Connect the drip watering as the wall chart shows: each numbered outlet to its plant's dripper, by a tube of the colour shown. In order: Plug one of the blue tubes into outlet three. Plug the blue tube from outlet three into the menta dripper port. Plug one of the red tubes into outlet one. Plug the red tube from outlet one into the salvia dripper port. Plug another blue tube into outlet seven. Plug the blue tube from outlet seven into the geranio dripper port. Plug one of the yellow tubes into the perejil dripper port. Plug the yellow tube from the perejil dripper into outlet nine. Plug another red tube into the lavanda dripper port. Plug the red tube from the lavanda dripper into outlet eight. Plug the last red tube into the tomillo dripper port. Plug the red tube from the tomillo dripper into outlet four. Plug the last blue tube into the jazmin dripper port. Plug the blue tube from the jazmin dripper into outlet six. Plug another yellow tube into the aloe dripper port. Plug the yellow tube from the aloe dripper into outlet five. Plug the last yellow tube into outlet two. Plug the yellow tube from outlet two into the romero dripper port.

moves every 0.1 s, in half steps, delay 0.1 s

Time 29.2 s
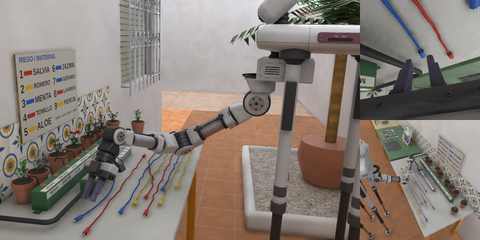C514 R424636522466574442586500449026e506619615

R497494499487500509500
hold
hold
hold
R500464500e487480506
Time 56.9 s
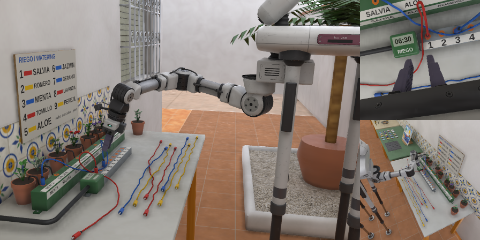C514 R429610575474596504515500599026e499551642

R506476443493518468500e469498429
R505480439492520469500
R503484436493522471500
R501488432491522472500
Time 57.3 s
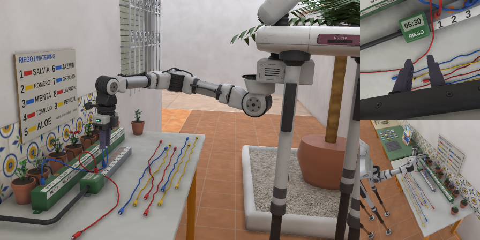C514 R431605561501600499532500595026e493552626

R501490430491524475500
R501496430489526476500
R502500427487526477500e489512426
R499504426488526479500
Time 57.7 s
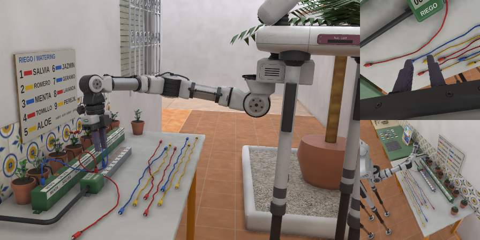C514 R431603545519598489549500587026e489556609

R499506426488528482500
R499512426486530483500
R498514429487530484500
R498518429486530486500
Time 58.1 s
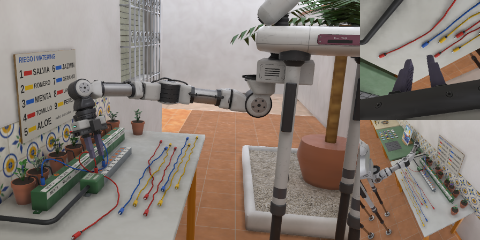C514 R431605531528593477565500576026e488561594

R498520432485532488500
R496524436486532490500
R495526438486532490500
R497530442484534491500
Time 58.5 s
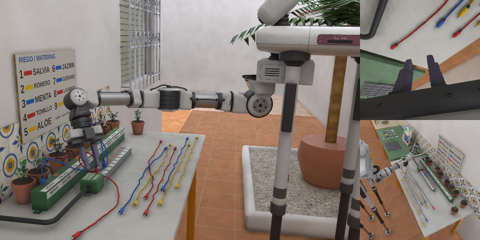C514 R430611515529586458582500557026e489566588

R498532446486534493500e498528523
R497534452487534494500e498522530
R496536455488536496500e497528531
R495538460489536498500
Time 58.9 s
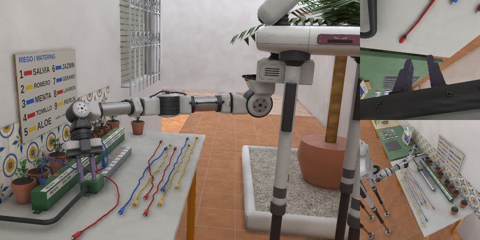C514 R429618504520580444594500533026e488573593

R496538465487536499500
R497544471489536498500
R498544475490536499500
R498546479491536501500
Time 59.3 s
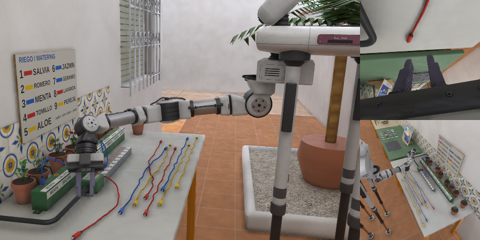C514 R428627497504575434600500506026e489580601

R498546487491536501500
R498546489491536501500
R499544491494534502500e502506521
R501528494496520501500e499498510
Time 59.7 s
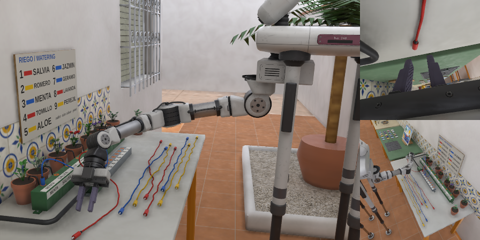C514 R428637494486571431598500480026e489584607

hold
R498500501500502500500
hold
hold
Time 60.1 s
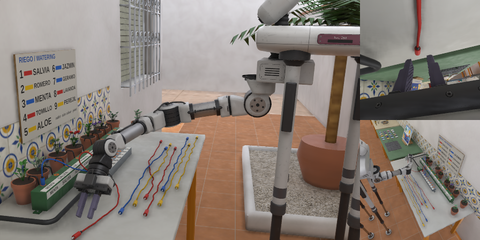C514 R428638494483571431597500477026e489583607

R494516480
R488530460500502500500
R489536459
R490532471
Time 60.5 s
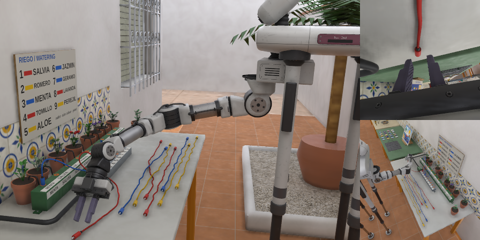C514 R426643488483571431597500476026e490587599

R493526483
R495524489
R497514495
hold
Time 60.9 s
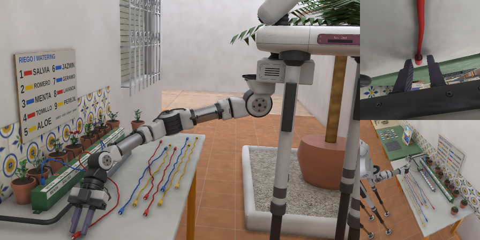C514 R425648485483571431597500476026e491590594

hold
hold
R500502500500502500474
hold
